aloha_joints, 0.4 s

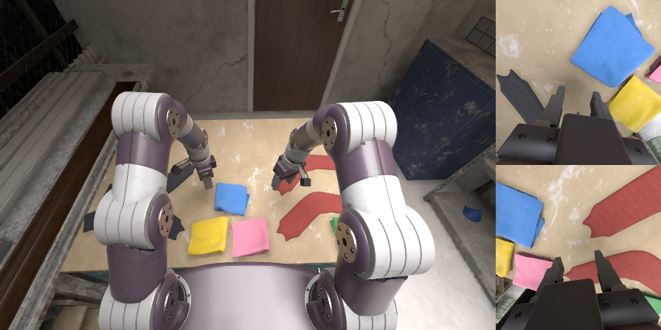R joints -5 21 33 91 14 35 -37, 448 -126 942, -1 14 -99, 50 -86 -13, 55. L joints -4 41 5 103 0 31 -63, 472 157 923, 0 0 -100, -92 -39 0, 46. Torso joints 730. Base. Head 0 52. Camera 18 0 1599, 62 0 -79, 0 -100 0
[-0.078, 0.708, 0.083, 1.806, -0.001, 0.541, -1.092, 0.49, -0.081, 0.369, 0.576, 1.590, 0.246, 0.616, -0.645, 0.59, 0.730, 0.000, 0.000, 0.000, -0.001, 0.906]

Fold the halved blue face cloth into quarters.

[-0.240, 0.798, 0.094, 1.721, 0.024, 0.553, -1.164, 0.49, -0.081, 0.369, 0.576, 1.590, 0.247, 0.616, -0.647, 0.59, 0.730, 0.000, 0.000, 0.000, -0.001, 0.906]
